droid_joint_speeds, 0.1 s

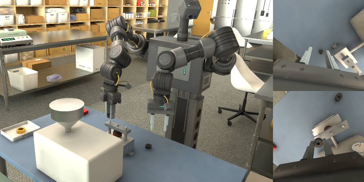R joints 119 -8 -141 71 -44 44 -168, 615 -51 996, 0 0 -100, 32 95 0, 28. L joints 119 17 -128 92 -61 27 16, 571 186 997, 0 0 -100, 55 -84 0, 44. Torso joints 716. Base. Camera 1436 659 1516, -77 -53 -34, -58 81 5

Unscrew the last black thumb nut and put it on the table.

[0.07, 0.27, 0.27, 0.46, -0.21, -0.32, 0.71, 0.83, 0.01, 0.03, 0.03, 0.10, 0.11, -0.17, -0.12, 0.56, 0.000, 0.000, 0.000, 0.00]
